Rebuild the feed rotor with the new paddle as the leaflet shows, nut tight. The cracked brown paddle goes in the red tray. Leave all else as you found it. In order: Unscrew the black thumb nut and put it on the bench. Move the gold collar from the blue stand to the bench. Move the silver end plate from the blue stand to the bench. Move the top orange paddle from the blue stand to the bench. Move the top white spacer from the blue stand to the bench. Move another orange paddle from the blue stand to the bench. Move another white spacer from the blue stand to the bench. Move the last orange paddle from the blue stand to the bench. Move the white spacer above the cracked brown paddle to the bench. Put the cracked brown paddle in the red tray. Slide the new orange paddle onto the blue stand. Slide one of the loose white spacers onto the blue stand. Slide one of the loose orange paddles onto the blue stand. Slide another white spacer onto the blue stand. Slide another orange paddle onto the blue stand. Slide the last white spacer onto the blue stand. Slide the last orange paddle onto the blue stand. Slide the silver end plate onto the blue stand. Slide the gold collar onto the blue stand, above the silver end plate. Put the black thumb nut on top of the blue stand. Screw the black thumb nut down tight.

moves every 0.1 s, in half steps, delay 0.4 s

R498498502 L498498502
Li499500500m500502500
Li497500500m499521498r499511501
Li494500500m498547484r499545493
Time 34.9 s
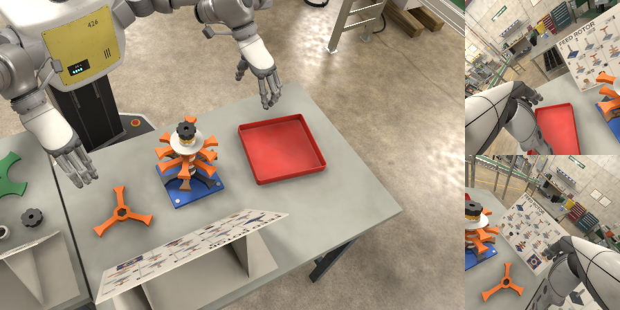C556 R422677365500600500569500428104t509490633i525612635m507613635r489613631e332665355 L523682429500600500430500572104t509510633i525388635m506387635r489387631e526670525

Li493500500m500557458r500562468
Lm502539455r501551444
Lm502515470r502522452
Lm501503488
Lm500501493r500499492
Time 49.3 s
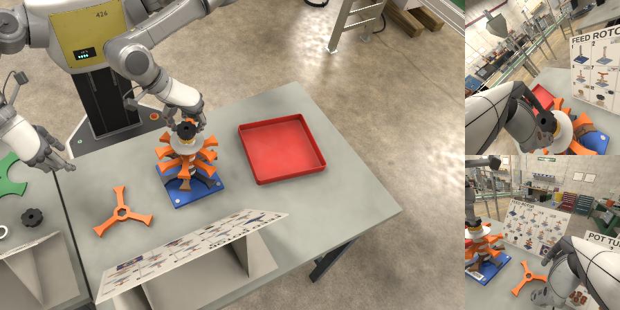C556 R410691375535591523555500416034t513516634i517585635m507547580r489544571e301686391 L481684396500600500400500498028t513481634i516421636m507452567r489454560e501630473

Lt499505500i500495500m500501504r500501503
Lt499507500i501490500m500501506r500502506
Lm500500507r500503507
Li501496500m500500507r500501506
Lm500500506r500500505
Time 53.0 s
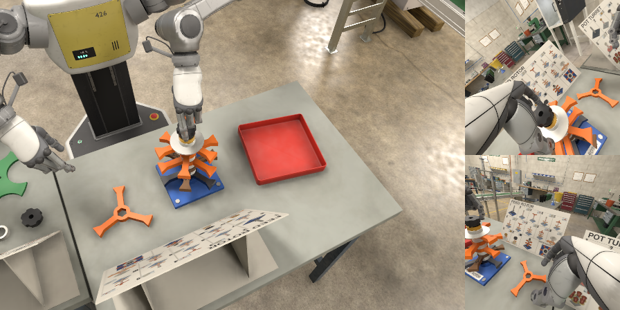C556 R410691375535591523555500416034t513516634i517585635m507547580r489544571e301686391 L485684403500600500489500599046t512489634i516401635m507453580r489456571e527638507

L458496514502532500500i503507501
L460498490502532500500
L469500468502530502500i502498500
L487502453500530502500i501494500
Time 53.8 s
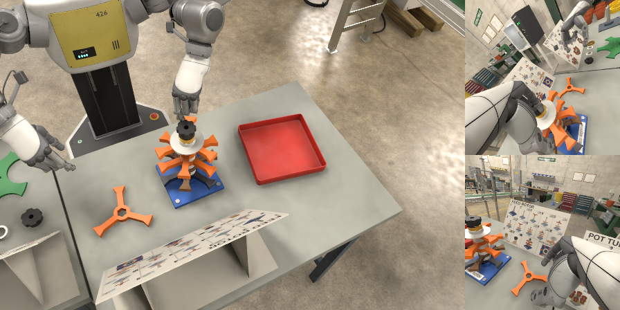C556 R410691375535591523555500416034t513516634i517585635m507547580r489544571e301686391 L479683409500600500531500595036t512489634i518421635m507453580r489456571e529640510

L561498505498528500500i497502500
L548496525498528500500i499505500e509516507
L532496538500528500500i500507500
L510496543502530500500i502510501
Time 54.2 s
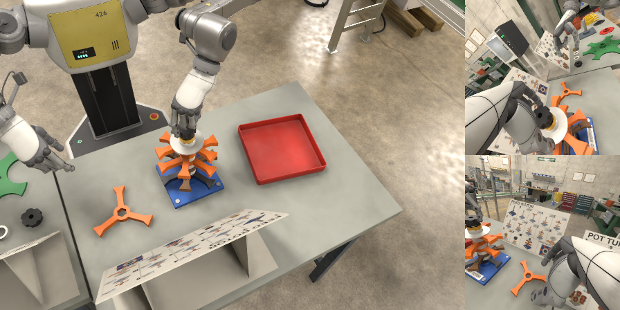C556 R410691374535591523555500416034t513516634i517585635m507547580r489544571e301686391 L485684399500600500551500586045t512489634i517403635m507453580r489456571e529645502

L486498542502532500500i503509501
L464500529502532498500i503502500
L455498509500530498500i503498500
L455500482502530500500i502495500
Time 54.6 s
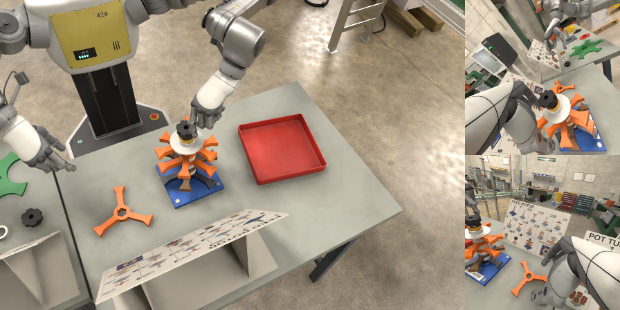C556 R410691375535591523555500416034t513516634i517585635m507547580r489544571e301686391 L495684404500600499568501574044t512489634i513406635m507453580r489456571e531648506

L460500461502530502500i500492501
L462502447502530502500i498488501e465508414
L465502442500528500500i496486500
L478504457500528498500i496493499
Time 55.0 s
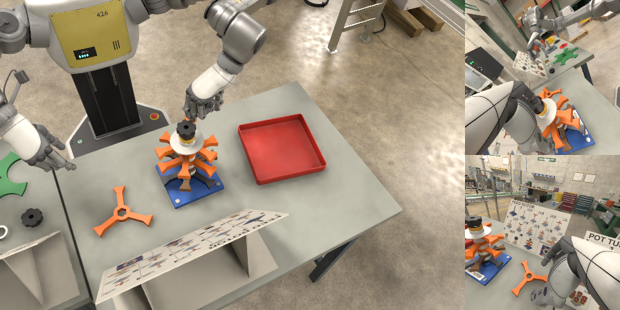C556 R410691375535591523555500416034t513516634i517585635m507547580r489544571e301686391 L488683408500600499584500554037t512489634i519420635m507453580r489456571e530650502

L491500483500526498500i499499500
L498496500500516500500i500503500
L499496504i500504500
hold
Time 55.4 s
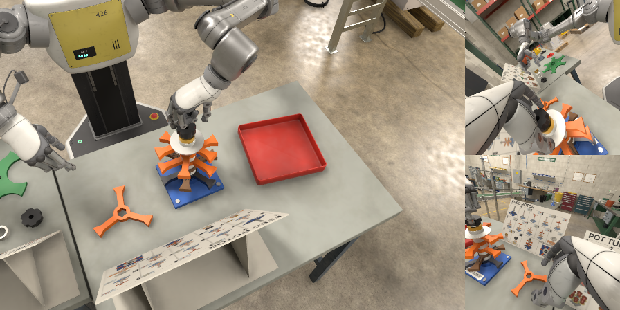C556 R410691374535591523555500416034t513516634i517585635m507547580r489544571e301686391 L481684398499600500593501536043t512489634i517407635m507453580r489456571e524652485

hold
hold
hold
L531498489
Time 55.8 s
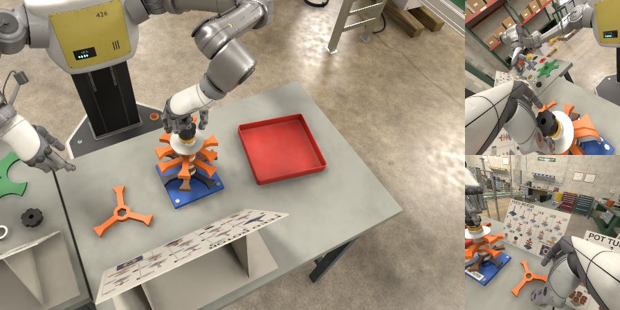C556 R410691375535591523555500416034t513516634i517585635m507547580r489544571e301686391 L481683397499600500597500526042t512489634i516409635m507453580r489456571e522652483

L561498477
L566500482
L557500500e495498495
L546498524i501507501e508496515
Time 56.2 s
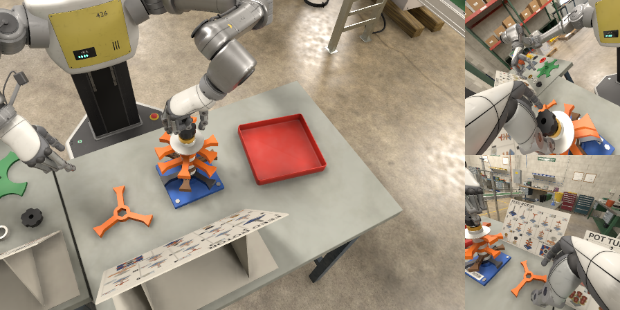C556 R410691375535591523555500416034t513516634i517585635m507547580r489544571e301686391 L483683395500600500596500526042t512489634i516409635m507453580r489456571e522653482

L535496544i502508501
L514498553
L490498556500504498500i503502500
L470498541500514498500i502497500
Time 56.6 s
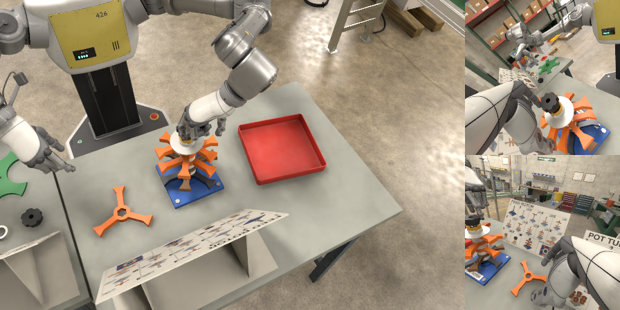C556 R410691374535591523555500416034t513516634i517585635m507547580r489544571e301686391 L494684393499600500596501526044t512489634i515405635m507453580r489456571e522653482

L454498521500524500500i502495500
L444500506502534500500i501493500
L441500494502538500500i500491500
L447500469500540500500i499493500e451500424
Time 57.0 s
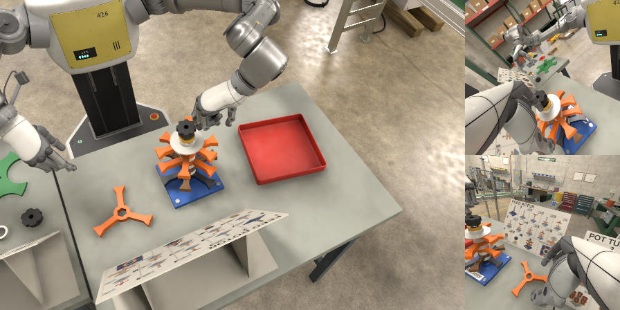C556 R410691375535591523555500417034t513516634i517585635m507547580r489544571e301686391 L497683403500600499597500526039t512489634i517415635m507453580r489456571e527653490

L457498452500536500500i498498500
L473500466500522500500i498501500
L490500489500508500500
hold
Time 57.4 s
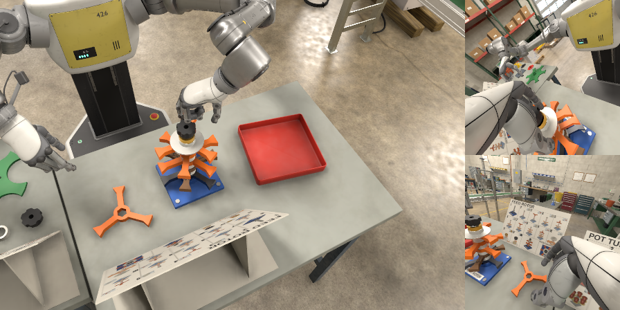C556 R410691375535591523555500416034t513516634i517585635m507547580r489544571e301686391 L484683401500600499600500497042t512489634i518408635m507453580r489456571e521654480

hold
hold
hold
Lt500498500i500503500
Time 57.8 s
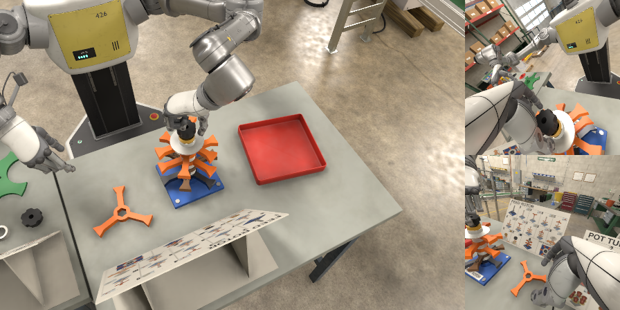C556 R410691375535591523555500416034t513516634i517585635m507547580r489544571e301686391 L481684396500600500599500486042t512489634i516409635m507453580r489456571e515654472

Lt500497500i500505500
Li500505500
Lt500497500i500505500
Li500505500
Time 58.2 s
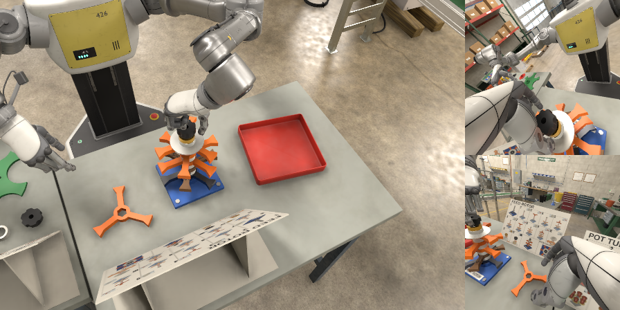C556 R410691375535591523555500416034t513516634i517585635m507547580r489544571e301686391 L481683396500600500599500486042t512489634i516409635m507453580r489456571e515654472

Lt500498500i500505500
Lt500498500i500505500
Lt500497500i500505500
Lt500497500i500501500
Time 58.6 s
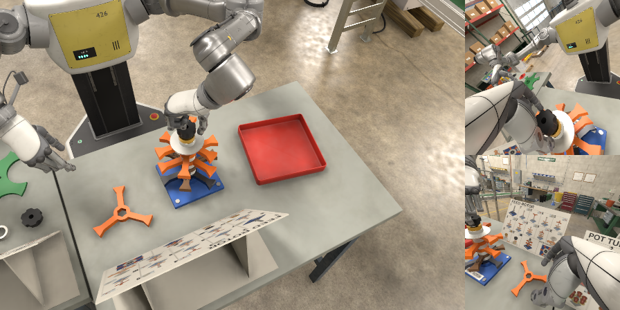C556 R410691375535591523555500416034t513516634i517585635m507547580r489544571e301686391 L481683396500600500599500487035t513486634i516416635m507453580r489456571e515654472

Lt500496500
Lt500496500
Lt500501500i500501500
Lt500495500i501508499
Lt501488498i502515497m500500497r500500497
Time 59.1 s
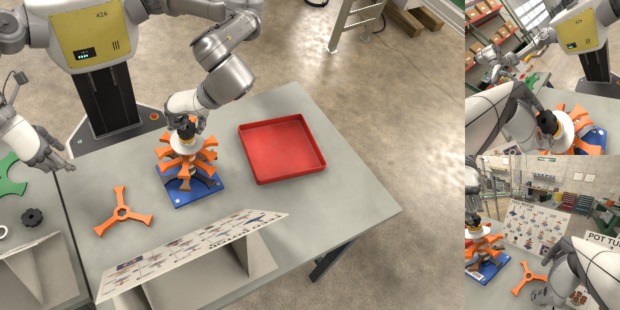C556 R410691375535591523555500416034t513516634i517585635m507547580r489544571e301686391 L481683396500600500599500487028t513481634i516421636m507453580r489456571e515654472

Lt501482497i502518496
Lt501483497m500500497r500500497
L501498504500488500500t501482497i502518496m500500497r500500497
L501498504500470500500t501483497m500500497r500500497
L501498504500446500500t501482497m500500497r500499497
L501498504500420500500t501482497m500500497r500499497e542482569
L501498504498404500500t501482496m500500497r500499497
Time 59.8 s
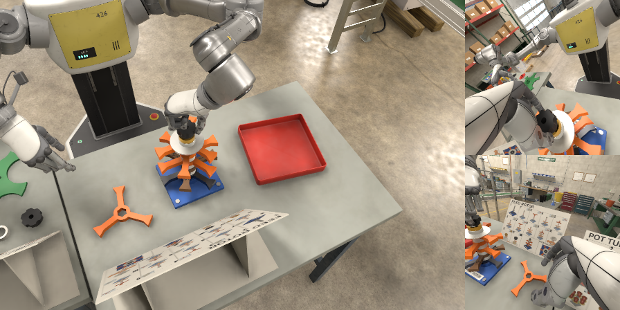C556 R410691375535591523555500416034t513516634i517585635m507547580r489544571e301686391 L481683396500600500600500490027t514480634i516422635m507453576r489456567e516654473

L501498504498400500500t501482496m500500497r500499497
L501498504498402502500t501482496m500500497e519454574
L501498504498400500500t501482497m500499497r500499498
L499498504498400500500t502482497
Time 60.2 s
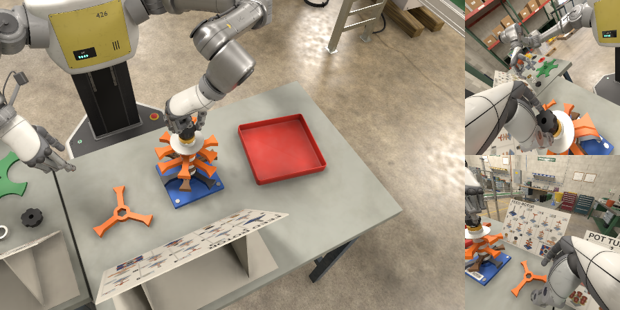C556 R410691375535591523555500416034t513516634i517585635m507547580r489544571e301686391 L481683396501600501590499543027t514480634i517422635m507453572r489455563e524650487

L499498504498400500500t501483497
L499498504498402500500t501483497
L496500503498402498500t501483497
L496498503498400498500t501483497e456458462
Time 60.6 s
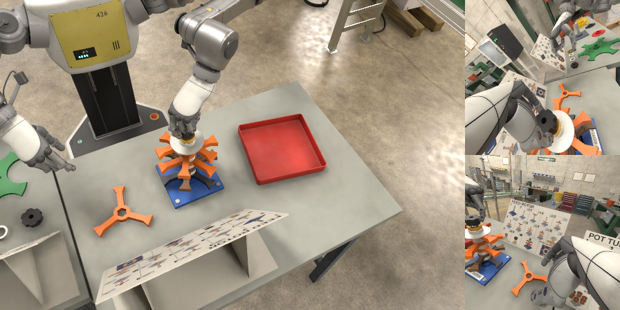C556 R410691375535591523555500416034t513516634i517585635m507547580r489544571e301686391 L481683396500600501538499593027t514480634i517422635m507452568r489454560e525639500

L496498503500400498500t501483497
L496498503500400498500t501483497
L498498502502400498500t501483497e429464431
L498498500502400498500t501483497
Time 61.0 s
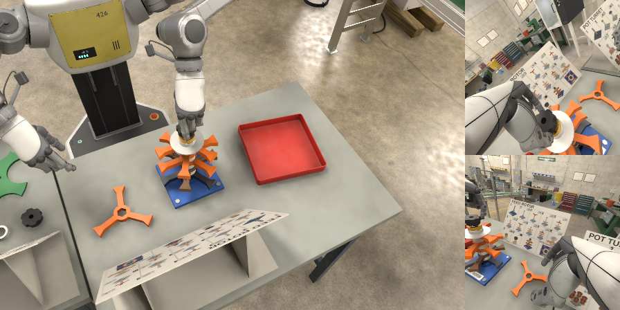C556 R410691375535591523555500416034t513516634i517585635m507547580r489544571e301686391 L481683396499600500465499594027t514480634i516421635m507452568r489454560e519630498

L498498500502400498500t502483497
L498498500502400498500t501483497e417486427
L498500500502402498500t501482497e401476433
L498500502502410498500t501482497e387466446
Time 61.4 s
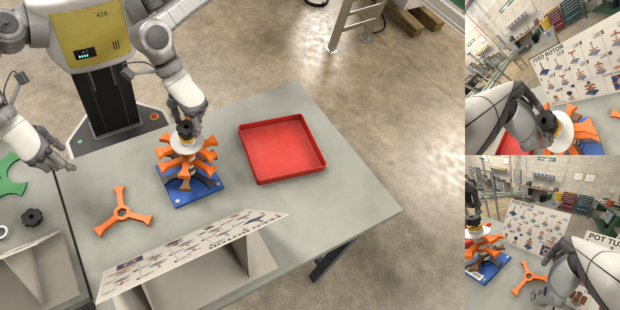C556 R410691375535591523555500416034t513516634i517585635m507547580r489544571e301686391 L482683396498600500411499546027t514480634i516422635m507452568r489454560e506623486

L498498502502424498500t501482496e392470455
L498496500502448498500t501483497e426488466
Lt501483497e461496481
R503498504 L500494502500494500500t501484497
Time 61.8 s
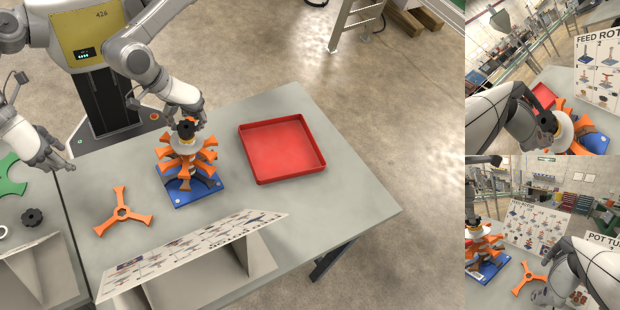C556 R410691375535591523555500416034t513516634i517585635m507547580r489544571e301686391 L481683396499600499403499476027t514480634i516422635m507452568r489454560e487617474

Lt501484497i502519496e479496495
L500494502t501484497
Lt501484497
Lt501484497
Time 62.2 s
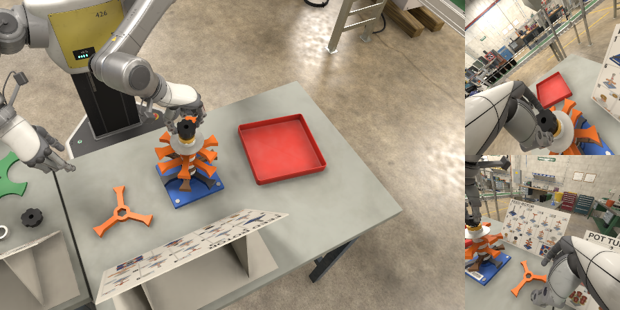C556 R410691375535591523555500416034t513516634i517585635m507547580r489544571e301686391 L481683396499600500411500454027t514479634i516421635m507452568r489454560e477614470

Lt501483497
Lt501483497
Lt501483497
Lt501483497
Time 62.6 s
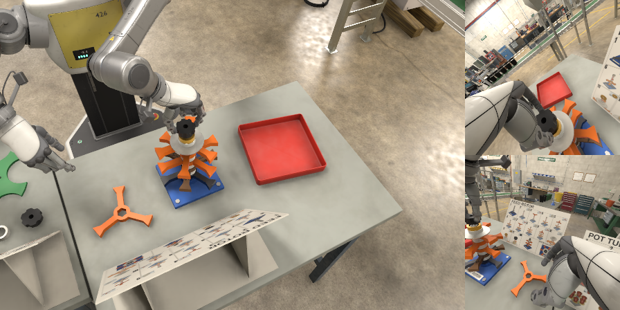C556 R410691375535591523555500416034t513516634i517585635m507547580r489544571e301686391 L481682396500600500411500454027t514480634i516422635m507452568r489454560e475613470

Lt501483497
Lt501483497
Lt501483497
Lt501483497
Lt501483497
L501494504t501480496i503520495
L503474506500502500500t501479495i503522494
L509456507500506500500t502478495
L524468513498518500500t501478495
R505496505 L539494521498530500500t501478495
R526494510496496503500 L546512524500534500500t501478495e546492538
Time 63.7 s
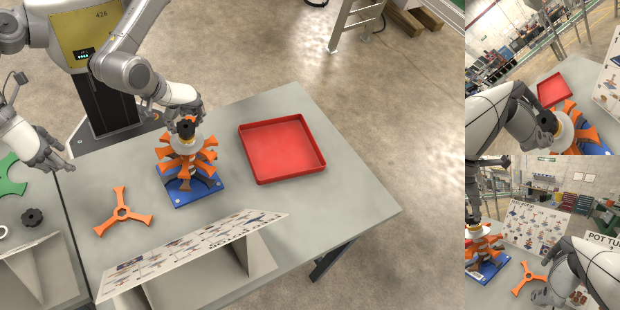C556 R410691375535591523555500416034t513516634i517585635m507547580r489544571e301686391 L482680396500600500411500455027t514480634i517422635m507452568r489454560e475612471

R551490517493492507500 L548520523500534500500t501478495e546496538
R574486522491488509500 L548524521500536500500t501478495
R591482527488484512500 L546524522500536500500t501478495
R597482530488484512500 L546524524498536500500t501478495
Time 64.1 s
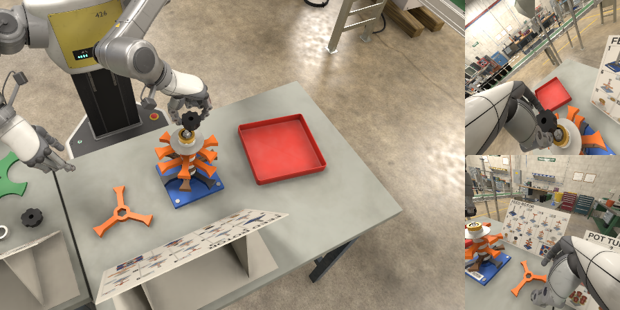C556 R411691375535591523555500417034t513516634i517585635m507547580r489544571e303685390 L487677399500600500405500469027t514480634i516422635m507452568r489454560e482609479

R597480530487484510500 L544524524498534500500t501478495
R595480531485484510500 L540526523498534500500t501478495
R595482531486484512500 L537528519498536500500t501478495
R597482530488482512500 L533530517500536500500t501478495
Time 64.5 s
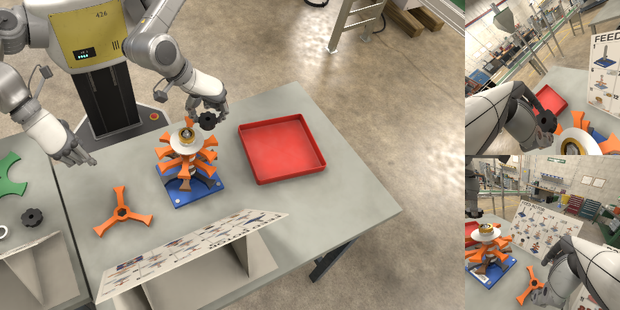C556 R430688380524595519565499424034t513516634i517585635m507547580r489544571e324680383 L499683403500600500400500499027t514480634i516422635m507452568r489454560e494610489

R597482530487482510500 L529534516500536500500t501478495e543522532
R595482531487484510500e609472517 L526536512498536500500t501478495
R593482531487484510500e606474523 L522536513498534500500t501478495
R591486531487484508500e599474528 L518540512500534500500t501478495
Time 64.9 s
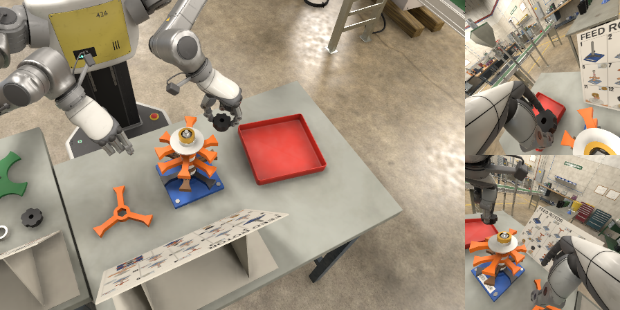C556 R448685385515598513573498432034t513516634i517585635m507547580r489544571e348672382 L506689407500600500403500523027t514480634i516422635m507452568r489454560e505614498

R587494528487486508500e589478532 L513542508500536500500t501478495
R564516523491490505500 L511544506498536502500t501478495
R539536519494494503500 L509546505498536502500t501478495
R518542512 L503550504498534500500t501478495
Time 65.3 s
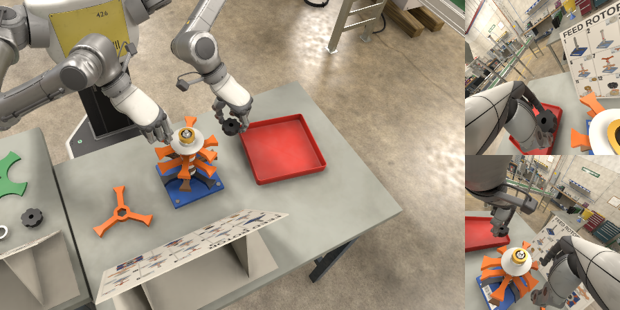C556 R469681391504600506581500442034t513516634i517585635m507547580r489544571e371665387 L511697409500600500412500548027t514480634i516422635m507452568r489454560e514619505

R505536509 L498552502498534500500t501478495
R499520504 L498552502498536500500t501478495
R496506503500500498500 L498552502500536500500t501478495e534554509
L500554502500534502500t501478495e531554506
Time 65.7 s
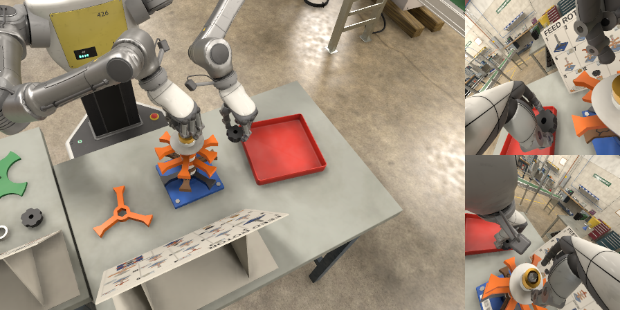C556 R482687396499600500585501447034t513516634i517585635m507547580r489544571e380666391 L514709411500600500431500572027t514480634i516422635m507452568r489454560e522627510

L500554500498534502500t501478495e523544503
L498556500498536500500t501478495e518538499
L498562500498534500500t501478495e517540493
L498562500498524502500t501478495
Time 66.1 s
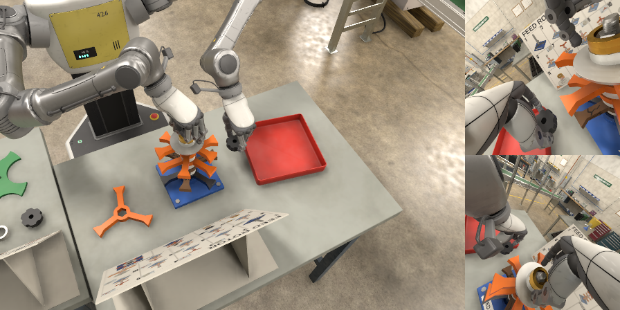C556 R482690397500600500585500447034t513516634i517585635m507547580r489544571e380668390 L514719411500600501450500586027t514480634i516422635m507452568r489454560e528637513

L498560500500514502500t501478495
L498546500t501478495
L498526500t501478495
L498510500t501478495
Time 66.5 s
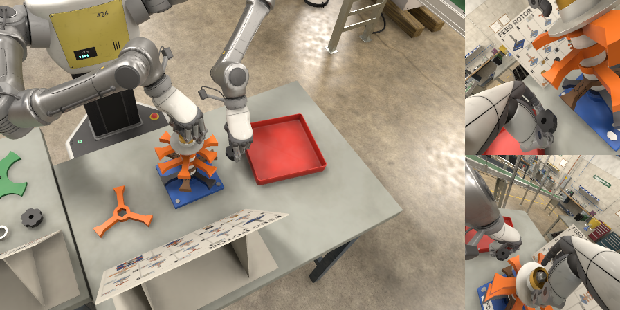C556 R482690397500600500585500447034t513516634i517585635m507547580r489544571e380668390 L514733411500600500473500596027t514480634i516422635m507452568r489454560e532645513

Lt501478495
L498498502498500500500t501478495
Lt501478495
Lt501478495
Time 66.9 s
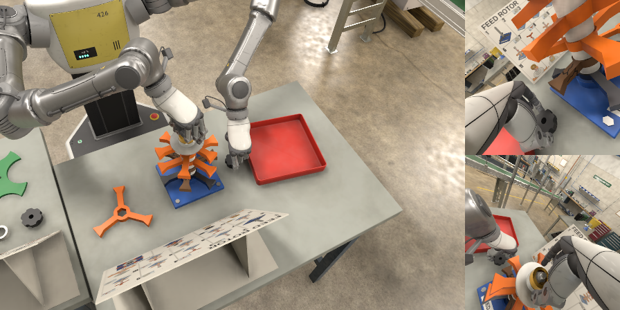C556 R482690397500600500585500447034t513516634i517585635m507547580r489544571e380668390 L514741411500600500477499597027t514480634i516422635m507452568r489454560e533649511

Lt501478495
Lt501478495
R496498501 L496498499t501478495
R494498499 L493498497t501478495
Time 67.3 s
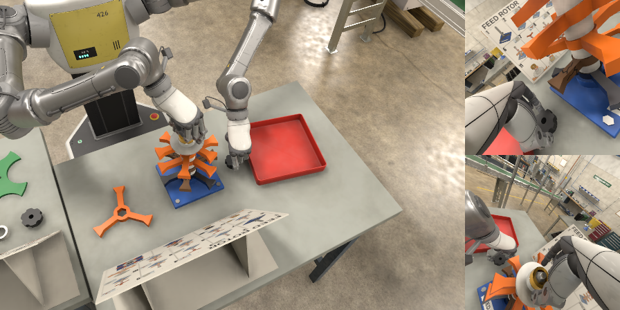C556 R482690397500600500585500447034t513516634i517585635m507547580r489544571e380668390 L514741411499600500477500597027t514480634i516422635m507452568r489454560e534650512

Lt501478495
Lt501478495
Lt501478495
Lt501478495
Rt501503500i500497500 Lt500488498i501512498
Rt501505500i500495500 L498496500t500499500i500501500
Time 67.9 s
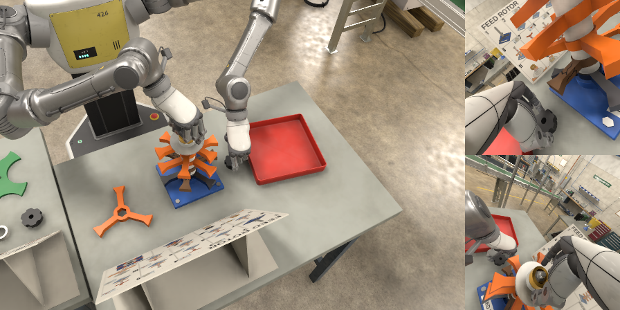C556 R481690396500600500585500447034t513516634i517585635m507547580r489544571e380668390 L514741410499600500477500597027t514480634i516422635m507452568r489454560e533650511

Ri500495500 Lt500501500i500499500
Rt501503500i500495500
Rt501503500i500495500 Lt500501500i501500500
Ri499495500 Li500499500
Rt500499500i500495500 Lt499504500i500496500
R498500500t500505499i500494499m500500499r500500499 Lt499504500i499493500m500501505r500502505
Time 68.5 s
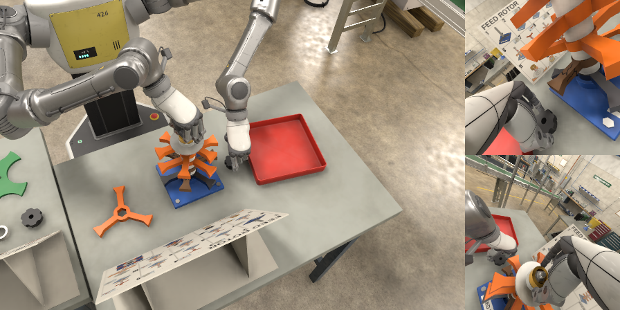C556 R481690396500600500585500447026t514521634i517579635m507547580r489544571e380668390 L514741410499600500477500597030t513482634i516420635m507452568r489454560e533650511

Rt501514498i502487497m500500497r500500497 L500486502t500503500i500495500m500502508
Rt502523495i503481494m500500496r500500497 L505464503t500500499m500502508r500501507
R496498503t501522495r500500497 L504438501t500499500m500500507r500501506
Rt502523495i502480495m500500497r500500497 L498416498500504498500r500501505
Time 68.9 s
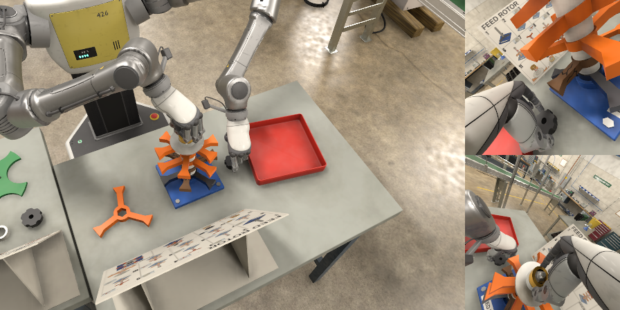C556 R482691396500600500585500447024t514521634i516576635m507547580r489544571e380668390 L514741410499600500477500597036t513486634i516414636m507453571r489455563e533650511

R496488501t502522495m500500497r500500497 L485406494502506498500
R496464501t502522495m500500497r500500497 L472400490502510500500r500500502e476450503
R493444505t501521495i502479494m500500497r500501497 L466400487502512500500m500500501e476454499
R488434512500498500500t502521495m500500497r500501497 L464400487500512500500e473452496
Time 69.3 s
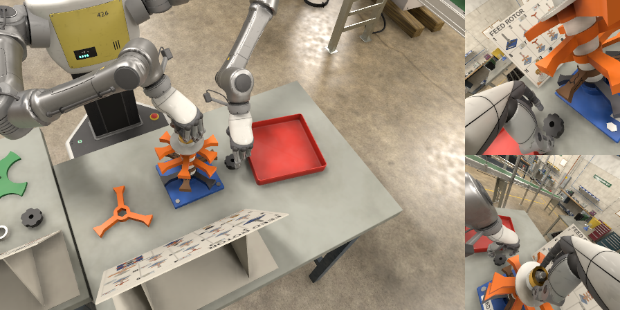C556 R482691396500600500585500447022t514523634i517575635m507547576r489544567e380668390 L515730410500600499478501598036t513485634i516413635m507453579r489456570e531643515

R473450526500496500500t502521495i503479494m500500497r500501497 L462400485500510500500e471452492
R452490547498494500500t501522495m500500497 L457402484500510498500e470456488
R436524560500492500500t501522495m500501498r500501498 L451406481502512498500
R430536565500490500500t501522495m500501498r500502499 L444412476502514500500
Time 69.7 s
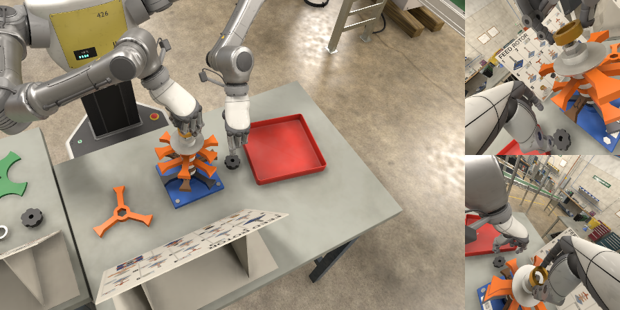C556 R481681397500600500585500448022t514523634i516575635m507547572r489545563e380662391 L509708407499600500486500599036t513485634i516413635m507453580r489456571e526632516

R430546559500490502500t501521495m500501499e463540481 L433432471500514500500
R435558552502490502500t501521495m500501499e463552481 L420462467500512500500
R441572541502490502500t501521495e459556482 L423496469500510500500
R445582526502490502500t501521495e455556484 L438528477500506500500
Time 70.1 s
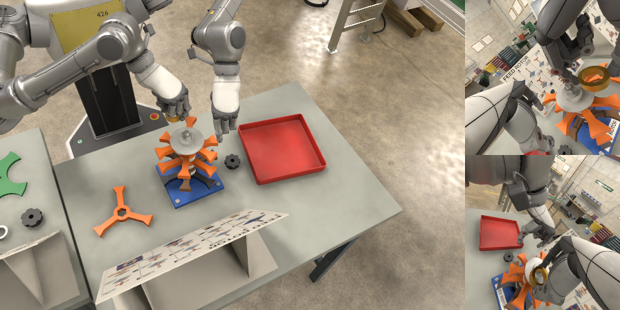C556 R467684411501600499589499454022t514524634i517576635m507548568r489547560e372664388 L497686402500600500496500600036t513485634i516413635m507453580r489456572e520623514

R452590517502488502500t501521495 L458544488
R460592506502490502500t501521495 L477544497
R465594499500490502500t501521495 L488532502e500508486
R467596497500490500500t501521495 L495516505
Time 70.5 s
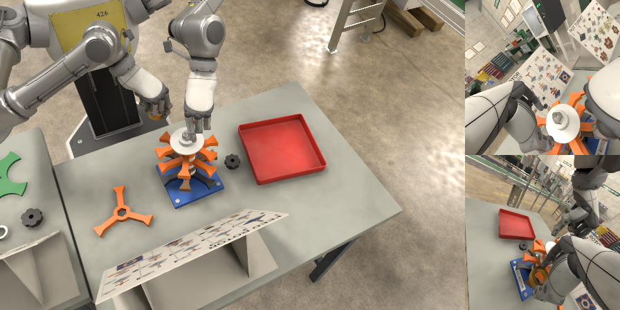C556 R455701418501600499592499460023t514523634i517575635m507549568r489547560e363675384 L483688396500600500502500600036t513485634i516413635m507453580r489456572e514620505

R467594495500492500500t501521495
R469592494500492500500t501521495
R477584495500492500500t501521495 L500498502500502500500
R486572498t501521495e475556510
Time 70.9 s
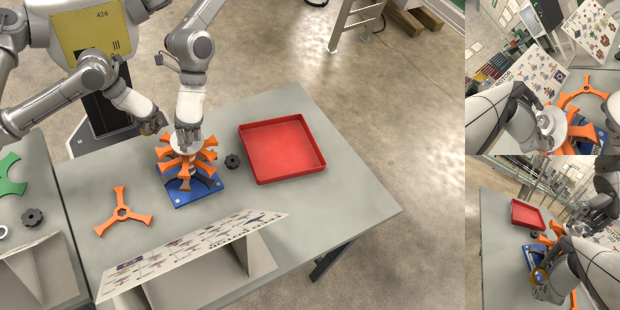C556 R447722417500600499595500467023t514524634i517575635m507549568r489547560e352689382 L481694396500600500502500600036t513485634i516413635m507453580r489456572e514621502

R494556501t501521495e485546508
R498538502t501521495 L498498502
R498520502500500500500t501521495
Rt501521495
